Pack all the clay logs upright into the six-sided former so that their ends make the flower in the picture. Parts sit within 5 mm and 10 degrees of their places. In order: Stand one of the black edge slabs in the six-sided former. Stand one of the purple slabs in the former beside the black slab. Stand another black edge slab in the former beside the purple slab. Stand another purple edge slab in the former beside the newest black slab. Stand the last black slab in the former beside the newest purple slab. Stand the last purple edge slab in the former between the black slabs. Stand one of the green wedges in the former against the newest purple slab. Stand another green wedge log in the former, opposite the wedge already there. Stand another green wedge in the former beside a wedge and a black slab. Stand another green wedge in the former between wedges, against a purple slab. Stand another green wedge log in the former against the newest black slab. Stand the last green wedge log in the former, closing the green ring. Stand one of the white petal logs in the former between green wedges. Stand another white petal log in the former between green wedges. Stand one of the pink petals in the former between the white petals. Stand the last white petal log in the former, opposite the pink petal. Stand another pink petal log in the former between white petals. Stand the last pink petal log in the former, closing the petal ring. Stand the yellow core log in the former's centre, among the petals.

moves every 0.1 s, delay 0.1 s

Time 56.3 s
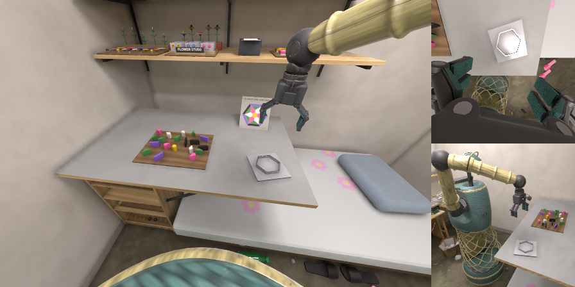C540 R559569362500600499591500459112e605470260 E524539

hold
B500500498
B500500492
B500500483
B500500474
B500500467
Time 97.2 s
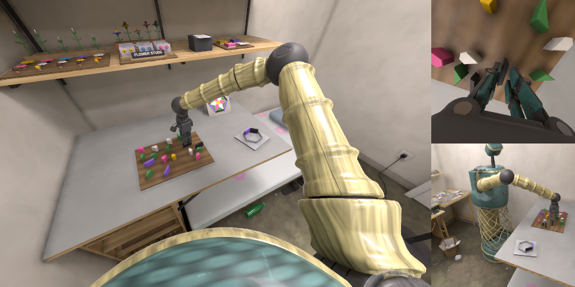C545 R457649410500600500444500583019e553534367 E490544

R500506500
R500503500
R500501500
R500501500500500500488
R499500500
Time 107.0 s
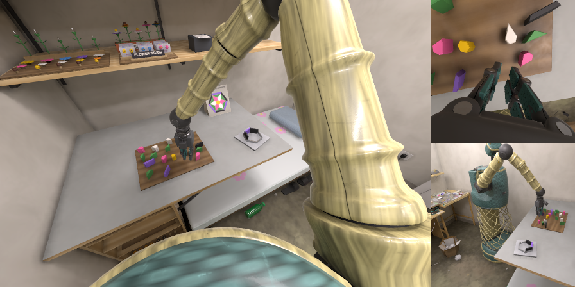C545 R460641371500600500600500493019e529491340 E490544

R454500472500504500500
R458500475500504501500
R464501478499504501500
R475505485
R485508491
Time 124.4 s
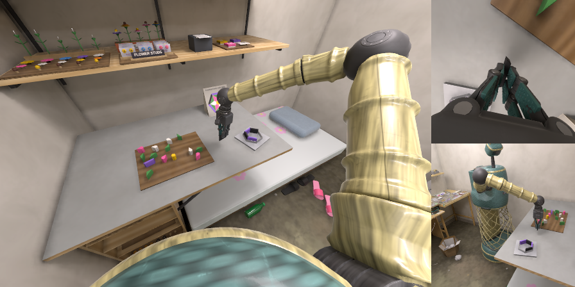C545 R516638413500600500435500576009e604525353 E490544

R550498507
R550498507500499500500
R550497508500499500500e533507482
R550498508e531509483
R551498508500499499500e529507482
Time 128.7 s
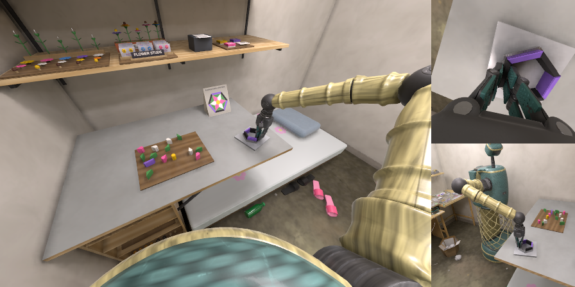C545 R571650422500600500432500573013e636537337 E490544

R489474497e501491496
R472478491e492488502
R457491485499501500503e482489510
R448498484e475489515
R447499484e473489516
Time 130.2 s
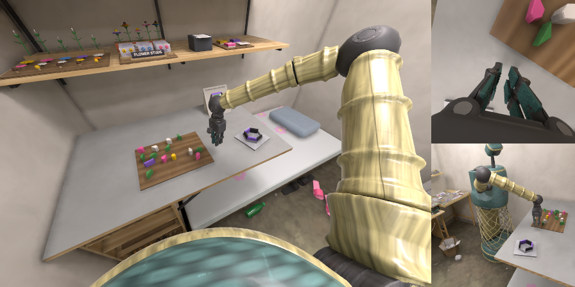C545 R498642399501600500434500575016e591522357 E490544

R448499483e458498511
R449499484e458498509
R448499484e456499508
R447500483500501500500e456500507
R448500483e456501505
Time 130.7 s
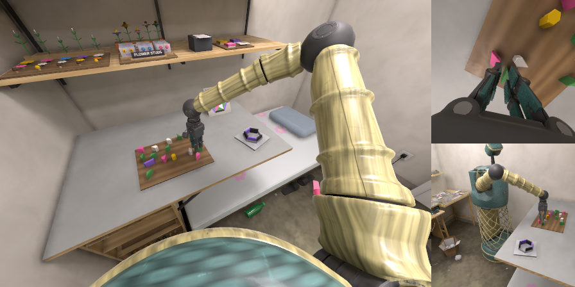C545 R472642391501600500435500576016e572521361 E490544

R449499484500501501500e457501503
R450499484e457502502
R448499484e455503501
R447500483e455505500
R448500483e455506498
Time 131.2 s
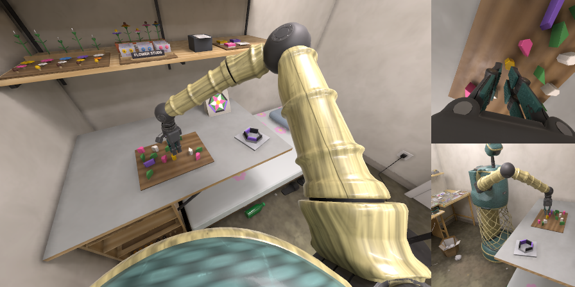C545 R441642381501600500436500577016e542523362 E490544

R449499484500501501500e456506496
R450499484e457507495
R454501485500501500500e461507494
R460503487e465508494
R471505491e475508496
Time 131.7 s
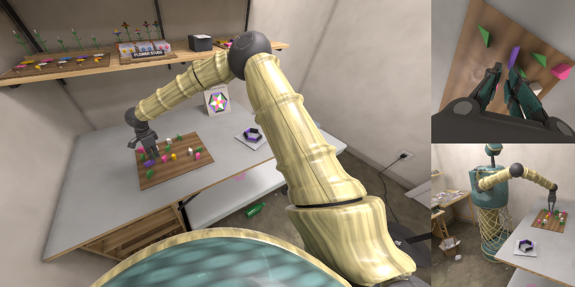C545 R416642373501600499437501578016e520527360 E490544

R483506495
R493505498
R498504499
hold
R501500500
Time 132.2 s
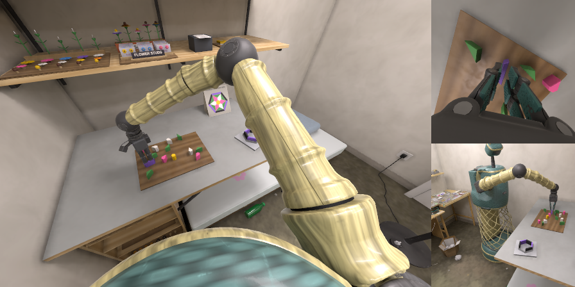C545 R411644372501600500437501578016e515529359 E490544

hold
hold
R502505500
R502509500
R501511500500500501500
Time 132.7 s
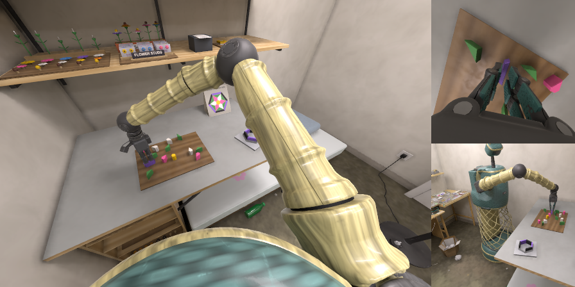C545 R412646372501600500437501578016e515530359 E490544

R500509500
R500506500
R500502500500500500497
hold
R500500501
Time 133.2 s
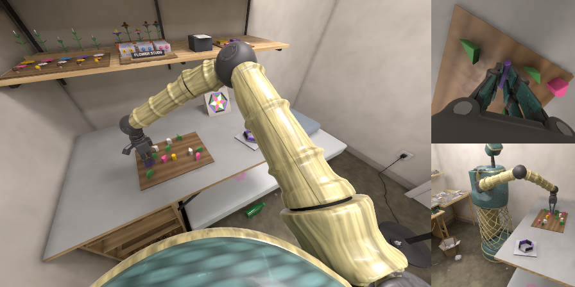C545 R412649372500600500437500578013e515531360 E490544

hold
hold
R500500500500500500494
R499499499
hold
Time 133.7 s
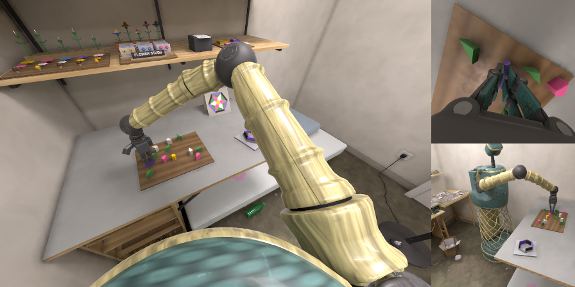C545 R412649372500600500437500578010e515532360 E490544

hold
R500500500500500500497
hold
hold
R500490500
R500479500e505490498
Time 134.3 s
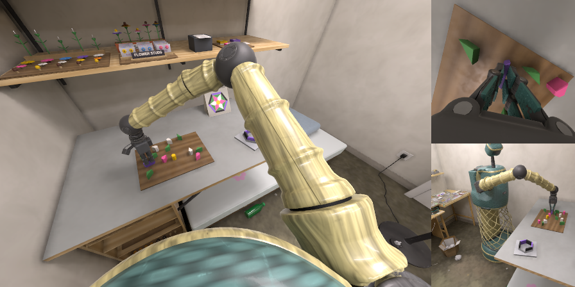C545 R411649372500600500437500578009e515531359 E490544

R500472500e507487497
R500473499e506487496
R500483500e503493498
hold
R500500500
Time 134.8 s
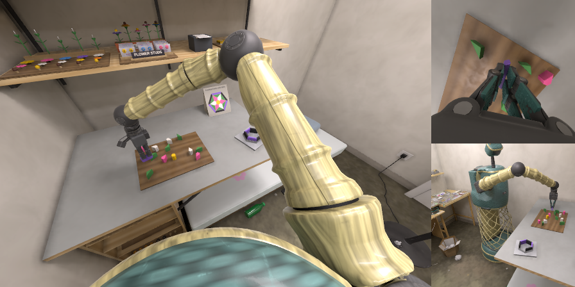C545 R411637372500600500437500578009e518526358 E490544

hold
R503500500500501500500
R515500505500506500500
R530499511500511500500
R541498515500514500500e532488503
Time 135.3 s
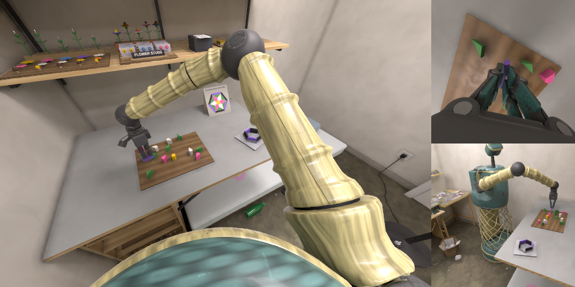C545 R416638374500600500442500582009e523523359 E490544

R548498517500517500500e538488503
R550499518500518500500e539487501
R551499519500518499500e538487500
R551498519500518499500e537488499
R551499519499518500500
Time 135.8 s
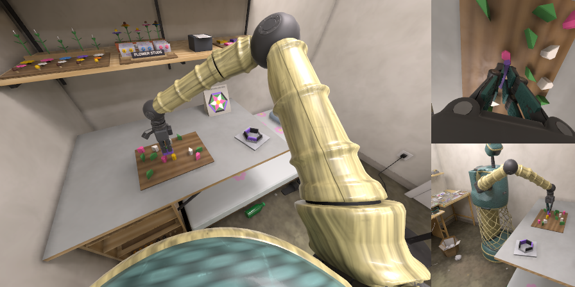C545 R442637383500600500471500596009e544516359 E490544

R552499518499518500500
R552499519500518499500e536490495
R550498518500518499500e535492494
R551498519500518499500e535493493
R551499519500518499500e534493493
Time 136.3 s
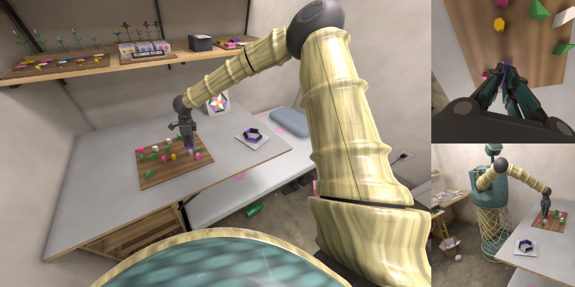C545 R470636393499600500506500600009e564511356 E490544

R551498519500518500500e534494492
R551499518500518500500e533495491
R551499518500518499500e532496491
R550498518500518499500e530496491
R550498518500518499500e529497490
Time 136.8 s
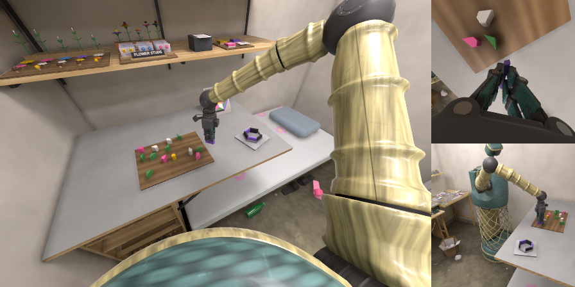C545 R496636403499600500536500593009e580509352 E490544

R551498519500518499500e529498490
R552499519500518500500e528499490
R551499519500519500500e527499490
R551499518500519499500e526501490
R550498518500518499500e523502491
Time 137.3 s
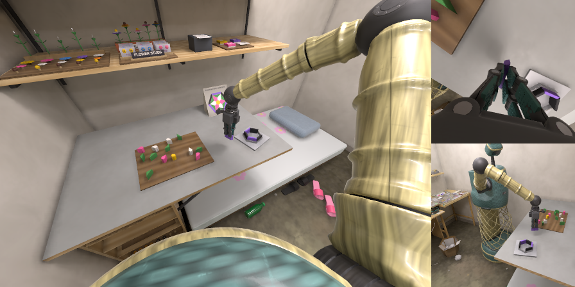C545 R523635413499600500566501575009e596509347 E490544

R551499518500518499500e523502490
R552498519500518499500e522503491
R551498518500518500500
R550499518501518500500
R549499518500518499500e517505493
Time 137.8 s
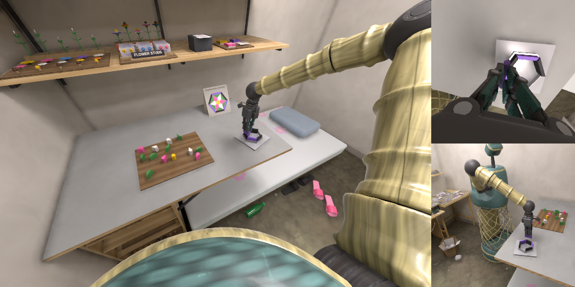C545 R551635423499600500587501549009e609510342 E490544

R546500517500516499500e515507495
R539502514500514499500e512506497
R525506509501509499500e506505500
R512509504501504499500
R504508501500502499500
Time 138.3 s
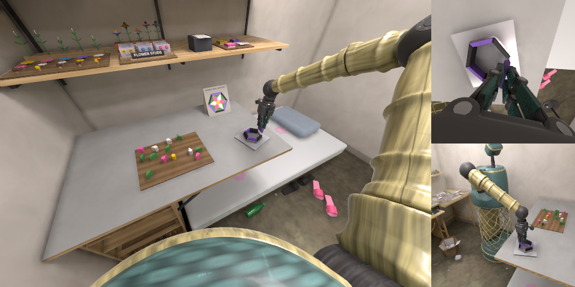C545 R574637431500600500597500523009e617515340 E490544

hold
R499501500
hold
hold
hold
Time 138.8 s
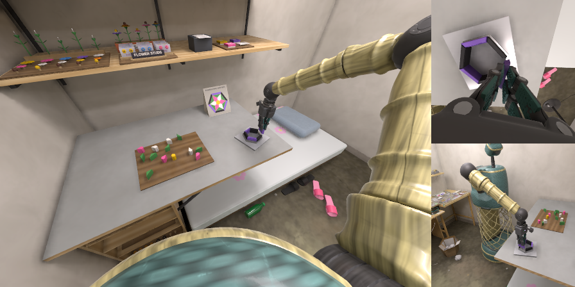C545 R575639431500600500598500522009e616515341 E490544

R499501500501500501500
R499503500501499502500
R499505500
R499506500
R497507500
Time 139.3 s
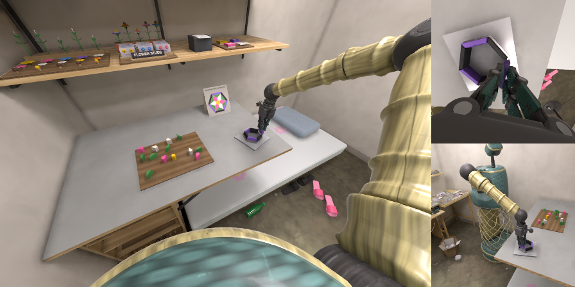C545 R574641431498600501597501522009e617516341 E490544

R496508499
R498509498
R500510499
R500507500
R500504500
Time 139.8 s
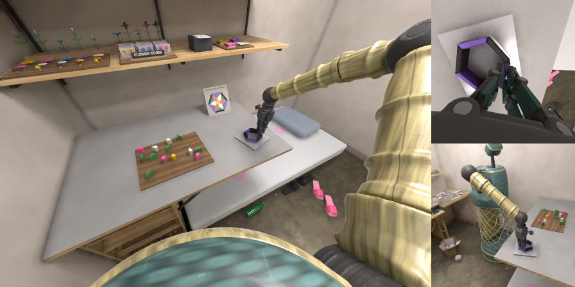C545 R574645431499600500597501522009e616518342 E490544

R500502500
R500502500
hold
hold
hold
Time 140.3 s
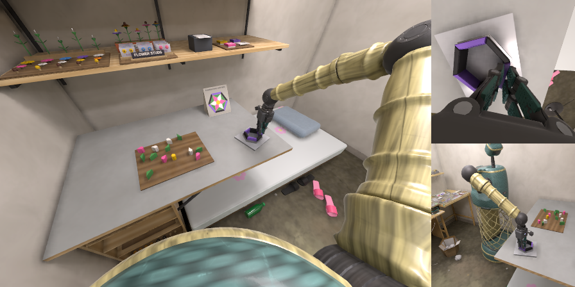C545 R574647431498600500597502522009e616519343 E490544

R500500499500500500504
hold
hold
R499500500
R498500500
hold
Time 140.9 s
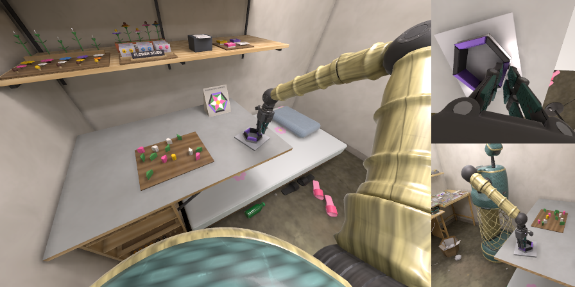C545 R574647431498600500597502522013e616519343 E490544

hold
hold
R490491497500500499500
R479484494e489487499
R463485490500500499500e482486502
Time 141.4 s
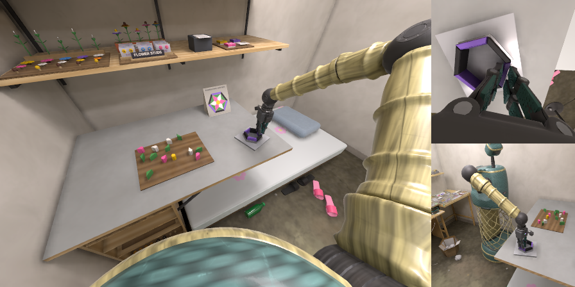C545 R572646431499600500597501522014e614518343 E490544

R453493486500501499511e475487506
R448499485e470488508
R448500485e469489508
R447499484e469491508
R447499484
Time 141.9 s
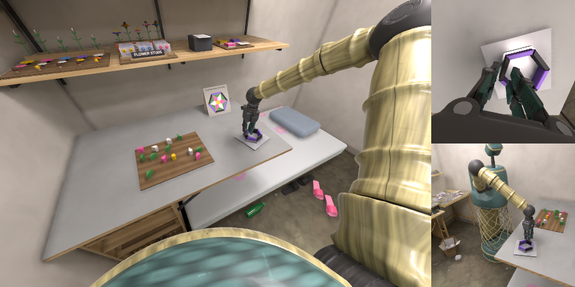C545 R545642423500600500598500521025e597509347 E490544

R448500485
R446500485
R446499485e467495507
R448499484
R449499485
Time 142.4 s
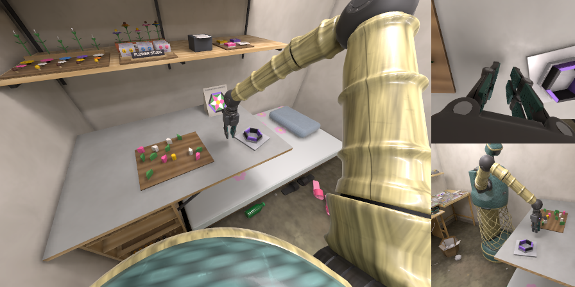C545 R517642415501600500598499521025e577505351 E490544

R447499485
R446499485500500501500e465499504
R448499485e467501504
R450500485
R449500484
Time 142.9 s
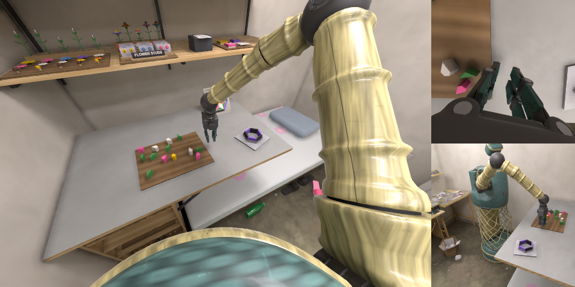C545 R488642407501600501598499521025e556504352 E490544

R447499484e463503500
R447499485
R449500485
R448499485500500501500
R448499485e465507498
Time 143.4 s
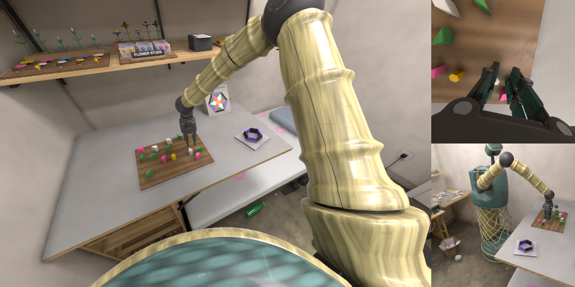C545 R463641399501600500598499521025e538504351 E490544

R448500485e466509498
R448500484
R448499484
R448499485
R448500485e465512494
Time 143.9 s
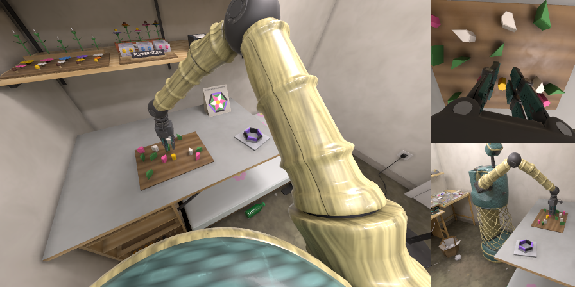C545 R434641391501600500598499521024e517508349 E490544

R449500485500501501500e466514495
R450500485e465514492
R454500486e468514491
R459502487
R472505492
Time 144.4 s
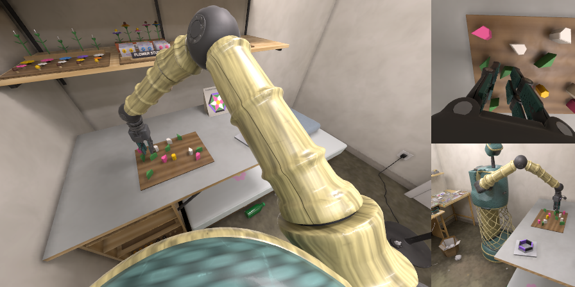C544 R405641383500600500598500520025e495517344 E490544

R483507495
R493506498e497508503
R498503500e504507507
R501501501e504504505
Re502501502
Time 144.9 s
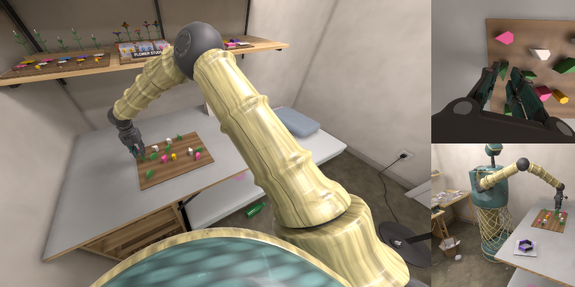C545 R398644381500600500598500520025e492521344 E490544

hold
hold
R501505500
R501510500
R500512500
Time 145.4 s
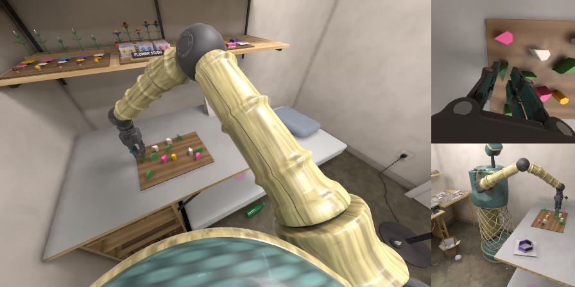C545 R399645381500600501598500520025e492522345 E490544

R499510500
R500506500
hold
hold
R500500500499500500484
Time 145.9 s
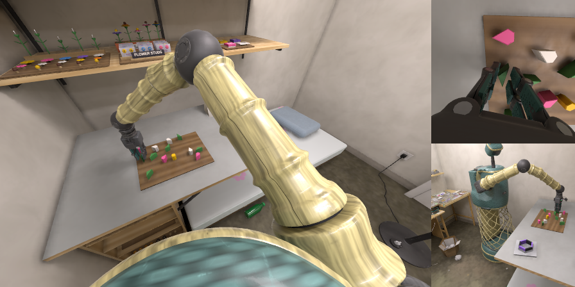C545 R398649381500600500598500520024e491524345 E490544

R500500500
hold
hold
hold
R499500500500499500496
hold
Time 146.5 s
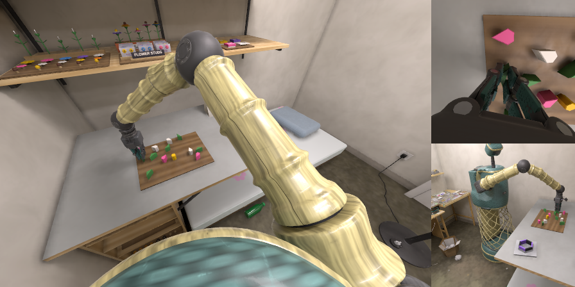C545 R399649381500600500598500520012e491525346 E490544

hold
R501489500
R500479499
R500472499
R500473499
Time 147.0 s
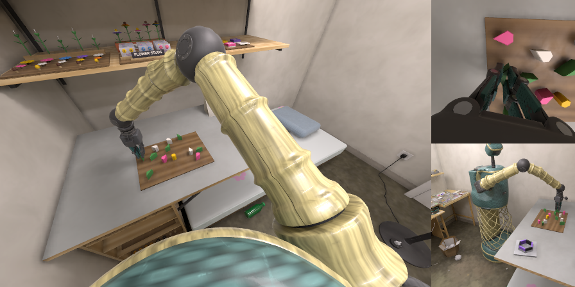C545 R398644381500600500598501521012e492522345 E490544

R500482501
R500495500
hold
hold
R515499505501501500500e512495504
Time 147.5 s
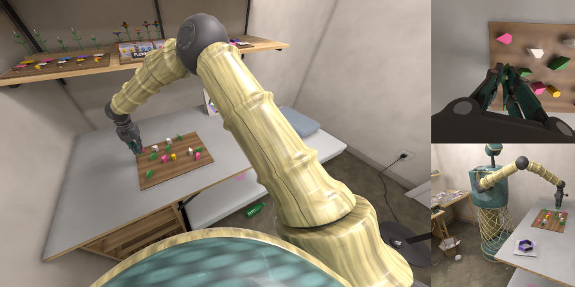C545 R398637381500600499598500521012e494518343 E490544

R531499509e524490508
R542498513500500500500
R548499514
R549499514
R550499514e539488509
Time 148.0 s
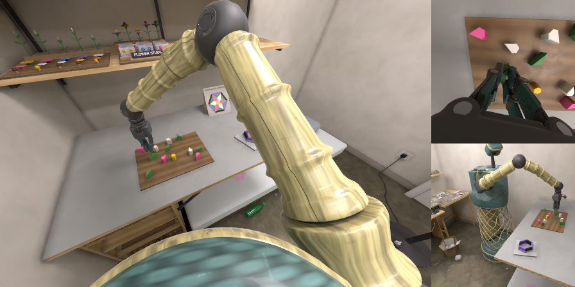C545 R418637387500600500598500521012e510510347 E490544

R551498515e541490509
R553499515e540491507
R551499515
R550498515
R550498515e538493504
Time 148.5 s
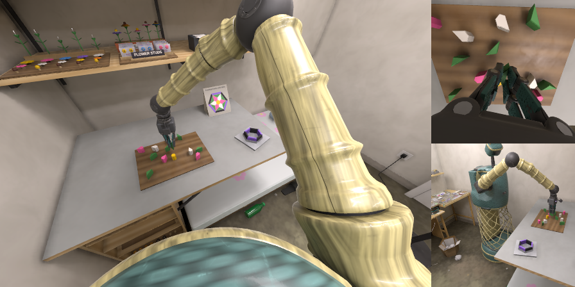C545 R443637394499600500598501521012e528506350 E490544

R550499514e539496504
R551500515e539496502
R550499515e538497501
R551498515e538497499
R550498514e538498499
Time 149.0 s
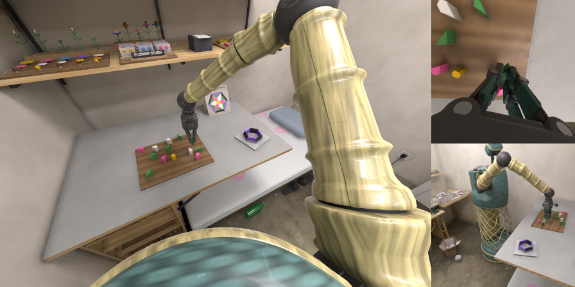C545 R471636402499600500598501521012e549503352 E490544

R551499514500499499500e538500498
R550499515e537500497
R550499515e536502497
R550498515e537502496
R550499514e536503495
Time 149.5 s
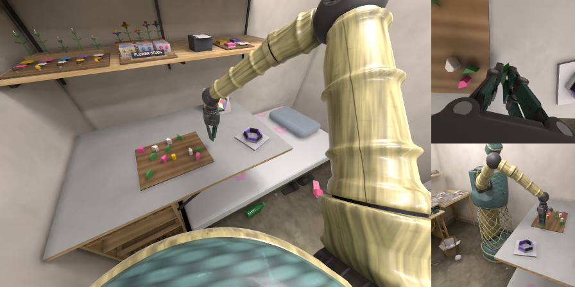C545 R501636411500600500598500522012e575504350 E490544

R551499514e535503494
R550499514e534504493
R551499515e534506493
R549499515e532507493
R551499515e533507492
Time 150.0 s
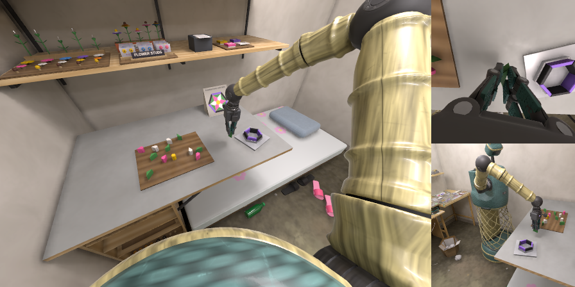C545 R526635418499600500598501522012e591506347 E490544

R551498514e532508491
R551498514e530508491
R550499514e528509492
R549499515e527510492
R544501513e522510494
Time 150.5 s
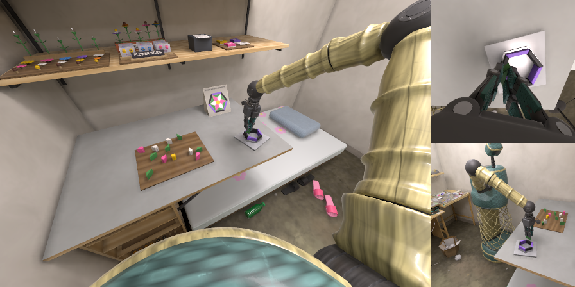C545 R556635427499600500598501522012e611512342 E490544

R536503510e517509495
R523506506e510508499
R512509503e505507501
R504507502
hold
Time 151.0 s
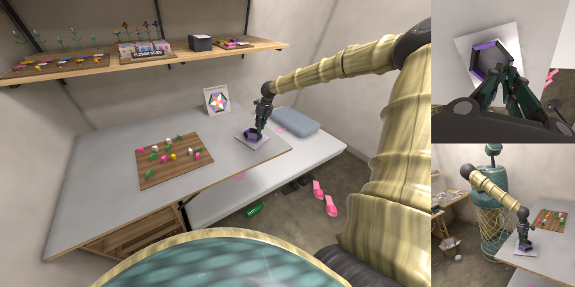C545 R571638431499600500598501522012e617516341 E490544

R499500499
R499500499
hold
hold
R499501500500499499500
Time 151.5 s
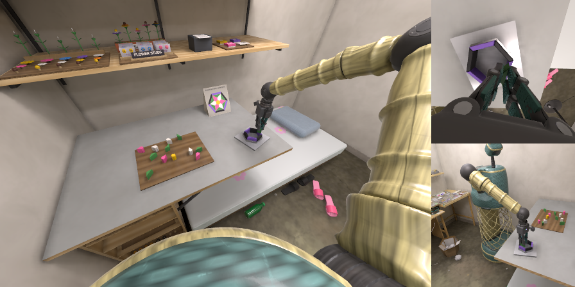C545 R570639431500600500598501522012e617516341 E490544

R499502499500498499500
R499504499
R499506499
R500508500
R500510500
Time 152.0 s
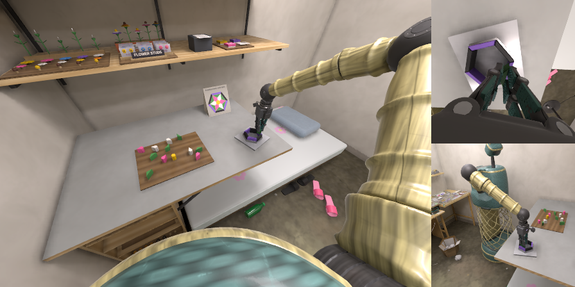C545 R570641431500600500597500523012e616517342 E490544

R500510500
R500510499501501500500
R499508499
R499504499
R500501499
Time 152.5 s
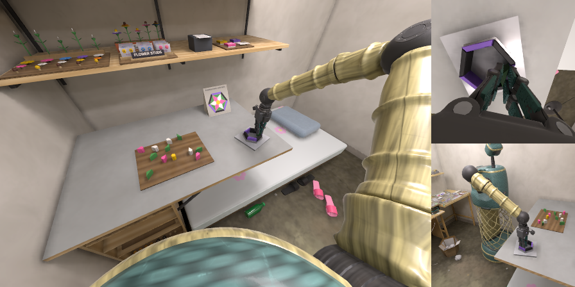C545 R570646431500600500597500523012e615519344 E490544

hold
hold
R499499500
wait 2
R499500500
hold
R499499500
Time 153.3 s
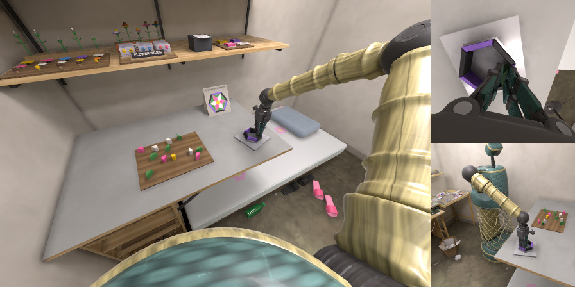C545 R570647431500600500597500522012e615519344 E490544

hold
hold
hold
R499500500499500499510
R499500500499500499504
R499499500500500500500
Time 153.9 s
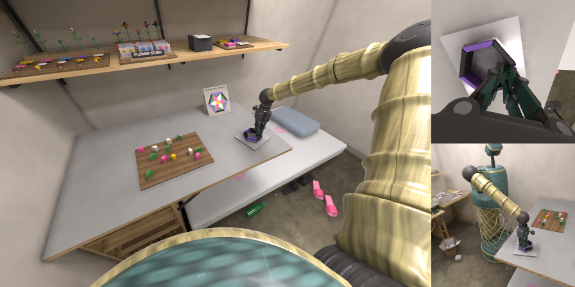C545 R570647431501600500597499522016e614519344 E490544

R500499499
hold
R498500500
hold
hold
